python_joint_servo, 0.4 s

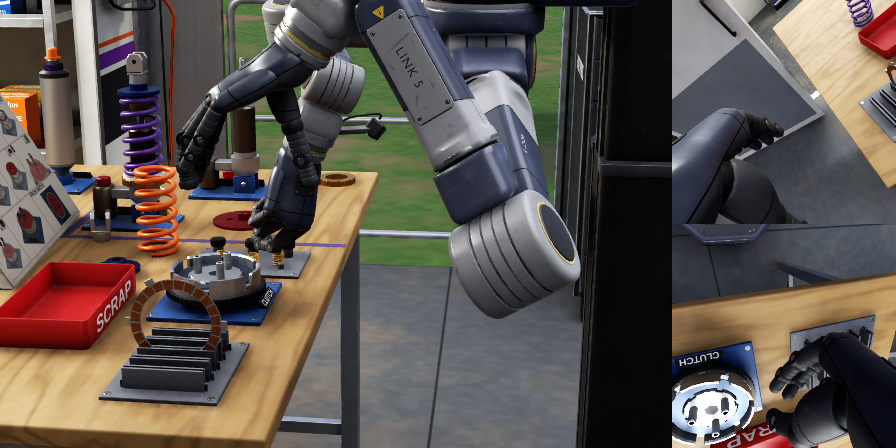R joints 8 84 -101 112 57 -89 -25, 382 -22 152, 70 -44 -56, -25 58 -77, 14, tips 15 32 125, 24 61 126, 6 62 125, -10 40 66, -22 39 59. L joints -85 -67 143 127 86 -111 15, 305 370 328, 0 0 -100, -100 0 0, 96, tips 15 12 123, 21 -106 124, 4 -106 125, -13 -107 122, -28 -104 102. Torso joints 564. Base. Camera 61 1433 603, 14 -95 -29, -99 -15 -1
right.servo_j([0.135, 1.472, -1.762, 1.959, 0.998, -1.556, -0.444])
right.gripper.move(0.014)
right.move_thumb(0.015, 0.032, 0.125)
right.move_index(0.024, 0.061, 0.126)
right.move_middle(0.006, 0.062, 0.125)
right.move_ring(-0.010, 0.040, 0.066)
right.move_little(-0.022, 0.039, 0.059)
left.servo_j([-1.477, -1.161, 2.497, 2.210, 1.500, -1.933, 0.268])
left.gripper.move(0.096)
left.move_thumb(0.015, 0.012, 0.123)
left.move_index(0.021, -0.106, 0.124)
left.move_middle(0.004, -0.106, 0.125)
left.move_ring(-0.013, -0.107, 0.122)
left.move_little(-0.028, -0.104, 0.102)
torso.move(0.564)
base.move(0.000, 0.000, 0.000)

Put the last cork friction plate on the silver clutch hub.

right.servo_j([0.119, 1.423, -1.606, 1.927, 0.984, -1.483, -0.322])
right.move_little(-0.021, 0.039, 0.058)
